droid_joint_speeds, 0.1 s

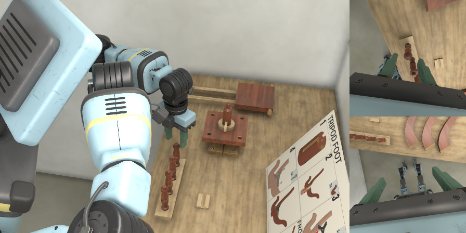R joints 146 21 -83 107 -58 98 -90, 363 -39 359, 0 0 -100, 0 -100 0, 110. L joints 110 46 -83 98 86 -94 91, 526 249 130, 0 0 -100, 63 -77 0, 47. Torso joints 412. Base. Camera 371 -685 1018, 12 76 -64, 99 -16 0

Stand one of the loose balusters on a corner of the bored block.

[0.00, 0.00, 0.00, 0.00, 0.00, 0.00, 0.00, 0.00, -0.20, 0.00, -0.05, -0.01, -0.17, 0.18, -0.01, 0.58, 0.000, 0.000, 0.000, 0.00]
